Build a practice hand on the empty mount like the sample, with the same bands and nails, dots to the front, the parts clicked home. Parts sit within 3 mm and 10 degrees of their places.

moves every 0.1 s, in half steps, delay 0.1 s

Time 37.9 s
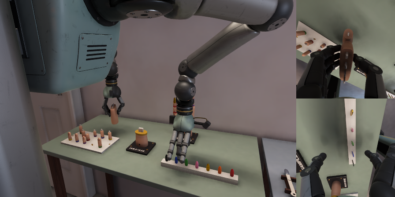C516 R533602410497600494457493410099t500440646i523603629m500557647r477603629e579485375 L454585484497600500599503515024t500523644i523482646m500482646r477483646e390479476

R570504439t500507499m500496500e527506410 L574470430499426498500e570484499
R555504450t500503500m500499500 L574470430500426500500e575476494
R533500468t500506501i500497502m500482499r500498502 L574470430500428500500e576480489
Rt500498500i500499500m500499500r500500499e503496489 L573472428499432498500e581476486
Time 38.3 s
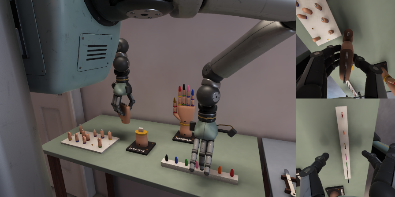C516 R548603397496600493457492410087t500446645i523603629m500550647r477603629e586485355 L470579468498600499576502564024t500523644i523482646m500482646r477483646e405477475

R499498498t500501500m500502500r500500499 L567478436499446498500e580466480
Rt500503499i500501499m500499500r500501499 L555484445500466500500e569474481
Rm500503500 L541494460500484500500e552496484
Rt500502500 L524508475
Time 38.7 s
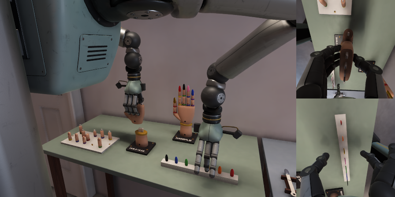C516 R550603395497600493457492410081t500447645i523602629m500546647r477602629e586484352 L485574453499600498546502589024t500523644i523482646m500482646r477483646e422471472

R496500499498500501500 L507514488
R496498501i500501500 L499506496499500498500
hold
hold
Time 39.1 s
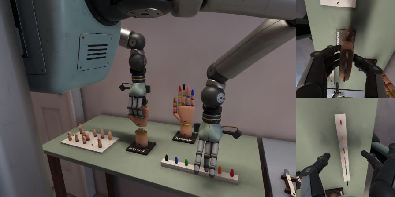C516 R550603395496600492457492410081t500449645i523603629m500548647r477603629e586484353 L489576450499600498543503590024t500523644i523482646m500482646r477483646e426473470

hold
hold
L498498499
R496498501 L496498499
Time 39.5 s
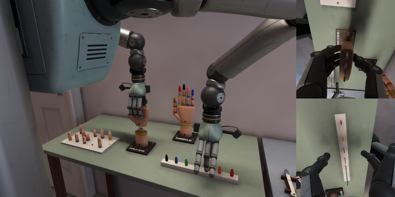C516 R550603395496600492457492410082t500449645i523603629m500548647r477603629e586484353 L489576450499600498543502590024t500523644i523482646m500482646r477483646e425473470

hold
L496498501
hold
Lt500465482i500521491
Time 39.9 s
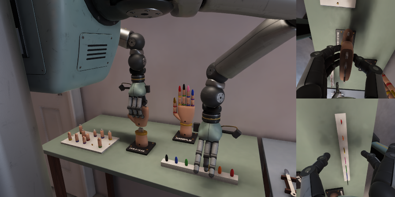C516 R550603395496600492457492410082t500449645i523603629m500548647r477603629e586484354 L489576450499600498544502590024t500523644i523482646m500482646r477483646e425473470

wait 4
L496502499498500501500
L496508499
L496514499498500501500
L495516497498500501500
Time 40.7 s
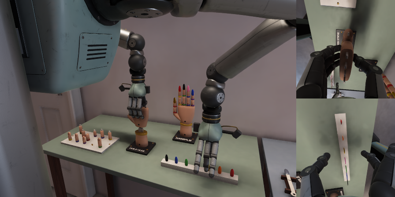C516 R550603395496600492457492410082t500449645i523603629m500548647r477603629e586484354 L489577450499600497543503590024t500523644i523482646m500482646r477483646e425474470

L497514497
L498510499
hold
hold
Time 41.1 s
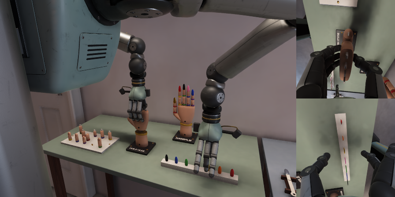C516 R550603395496600492457492410082t500449645i523603629m500548647r477603629e586484354 L488581450498600496543505590024t500523644i523482646m500482646r477483646e426476470

hold
L498504499
L498512499
L498522499
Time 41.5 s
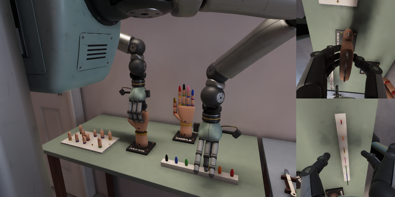C516 R550603395496600492457492410082t500449645i523603629m500548647r477603629e586484354 L488582450499600496543504590024t500523644i523482646m500482646r477483646e426476470

L498526499
L496524499
L496528499t500465481i500519492
L496528499498500501500
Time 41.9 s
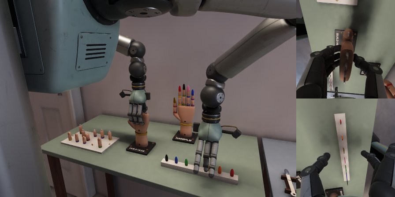C516 R550603395496600493457492410082t500449645i523603629m500548647r477603629e586484354 L489584450499600496543504590024t500523644i523482646m500481646r477483646e426479470

hold
hold
hold
L496516499
L496506499
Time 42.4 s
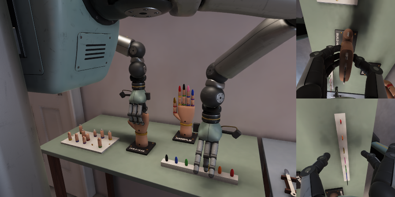C516 R550603395496600493457492410082t500449645i523603629m500548647r477603629e586484354 L489585450499600495544505590024t500523643i523482645m500481646r477483646e426479470

L496500499
L496494499
hold
L498494499
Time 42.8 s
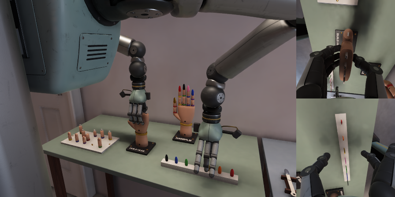C516 R550604396496600492457491410082t500449645i523603629m500548647r477603629e586484354 L489584450499600495544505590024t500523643i523482646m500481646r477483646e426478470

hold
hold
Lt500470486i500515495m500520492r500517494
Lt500475491i500502501m500511497r500503500
Lt500499505i500478507m500487505r500479506
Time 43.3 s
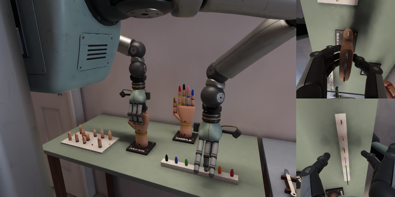C516 R550603395496600492457492410082t500449645i523603629m500548647r477603629e586484353 L489584450499600495544505590025t500523644i523481646m500481647r477482647e426478470

Lt500531508i500440498m500467505r500440498
Lt500551501i500431488m500453500r500428486
Lt500547497i500443478r500447483
Lt500528494i500469482m500475494
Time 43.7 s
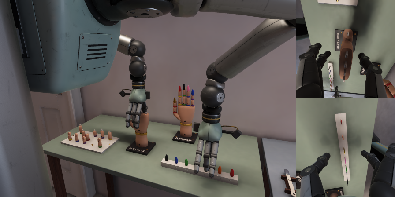C516 R550603395496600492457492410082t500449645i523603629m500548647r477603629e586484354 L489583450499600495544505590093t500554651i523421645m500443651r477421644e426478470

Lt500514495i500485489r500487491
Lt500508497i500493494r500489492
Rt500502500m500499500 L496500499t500503498i500496497m500500499
Rt500506499m500495499 L490502501t500497499m500505500
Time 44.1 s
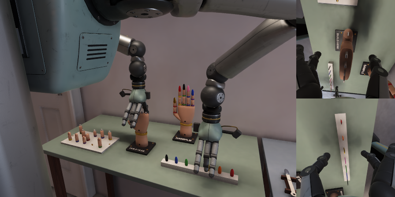C516 R550603395496600492457492410082t500449645i523603629m500548647r477603629e586484354 L489584450499600495544505590126t500574646i523399630m500427646r477400632e426478470

Rt500509494m500492494 L481502505t500493499m500509500
Rt500511490m500490490 L472504510500498500500t500491500m500510500
Rt500508491m500490487 L466508512500496500500t500490500m500510500
Rt500508489m500490489 L464508512500494500500t500491500m500510500
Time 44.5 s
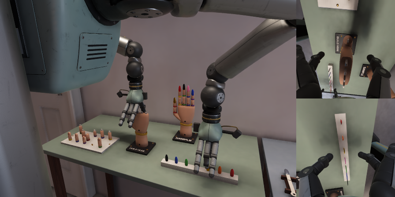C516 R550603395496600492457492410058t500461638i523603629m500536637r477603629e586484354 L483585452499600495542505591108t500564645i523397629m500439647r477398629e421479472

Rt500508491m500490493 L464508512502492499500t500493500m500511500
Rt500507494m500490498 L464508514501490498500t500494500m500511500e469496509
Rt500505497m500490499 L463508515499488498500t500494500m500511500e469498509
Rt500504500m500489500 L463506515500488500500t500493499m500511500e467504507
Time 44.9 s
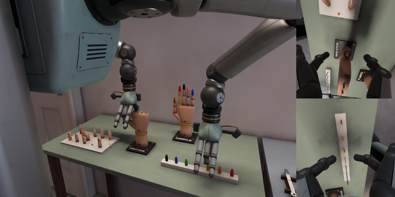C516 R550603395496600492457492410036t500470628i523603629m500524631r477603629e586484354 L476587456500600496535504593087t500557646i523397629m500453647r477398629e414478474

Rt500504501m500495500 L462508513502488499500t500492499m500512500
Rt500504501m500495500 L464508512502490499500t500491499m500512500
Rt500506501 L464508514500490500500t500491500m500512500
Rt500506500m500498500 L464506514500488500500t500491500m500512500
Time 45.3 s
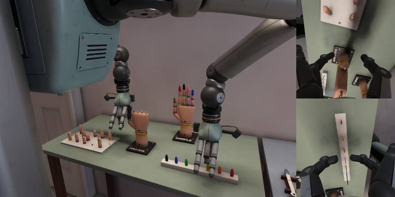C516 R550603395496600492457492410026t500474629i523603629m500517631r477603629e586484353 L469589458500600496528503596067t500549645i523397629m500465647r477398629e408479475

Rt500505500 L462508513502488499500t500491500m500512500
Rt500505500 L462508513502488499500t500491500m500505500
Rt500504500 L463508515500488500500t500490500m500505500
Rt500501499m500497499r500499501 L464508512500490500500t500489500
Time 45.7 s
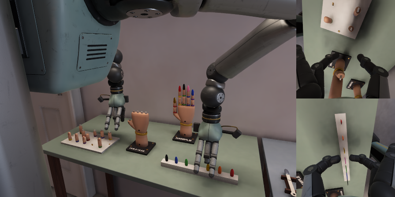C516 R550603395496600492457492410019t500479629i523603629m500516630r477603629e586484353 L462591462501600497519503598046t500539645i523397629m500476647r477398629e400481476

Rt500505497i500497502m500490495r500495504 L464508512500490500500t500488500
Rt500502500i500499500m500501500r500501500 L464508514502488499500t500488500
Ri500501499m500503502 L464508514502488499500t500492498i500503502m500515495r500502501
L464508514500490500500t500499500i500501500m500501500r500500499
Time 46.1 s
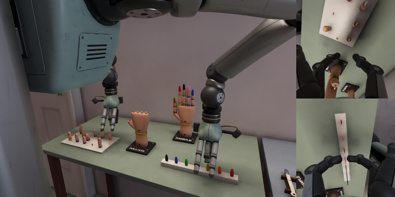C516 R550603395496600492457492410012t500483628i523601630m500512629r477601630e586484353 L454593465501600498511502599030t500526645i523397629m500479647r477398629e392482476

Rr500501499 L464506514500490500500t500499500m500497501r500499499
Rm500501500 L464508512502488501500t500498501i500498499e477500498
L464508512502488501500i500499500e477496498
L464506514500488500500
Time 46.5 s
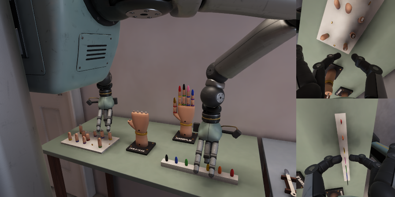C516 R550603395496600492457492410015t500482629i523603629m500516631r477602629e586485353 L446595469500600499501501600027t500523645i523397628m500480647r477397629e384482475

L464506514500488500500
L462508513502490499500
L464508514502490499500
L466508513500488500500
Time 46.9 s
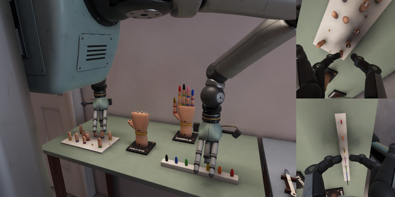C516 R550603395496600492457492410016t500482629i523603629m500516631r477603629e586485353 L439597472501600499494501600026t500523645i523398629m500479647r477397629e378482474

L464508512500488500500
L464508512502490499500
L464508512502492499500
L464508512500492500500
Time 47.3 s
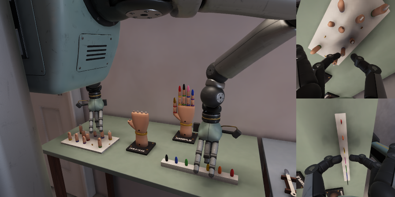C516 R550603395496600492457492410016t500482629i523603629m500516631r477603629e586485353 L432599475501600500486500599026t500523645i523398630m500479647r477397629e372483473

L466508513
L472506512500498500500
L481504507
L490500503
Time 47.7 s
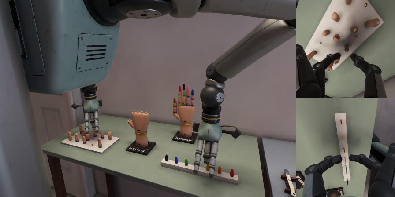C516 R550603395496600492457492410016t500482629i523603629m500516631r477603629e586485353 L425601478501600500482501598026t500523645i523398630m500479647r477397629e366484471

L496498499
hold
hold
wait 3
L499508498
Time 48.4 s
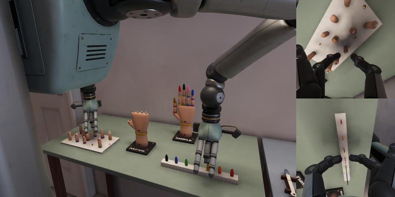C516 R550603395496600492457492410016t500482629i523603629m500516631r477603629e586485353 L424601479501600500482501598026t500523645i523398630m500479647r477397629e365484471

L501520498e518506505
L501530498e520514505
L499534498t500498500m500502500e518518503
L498532499t500495500m500505500e515520502
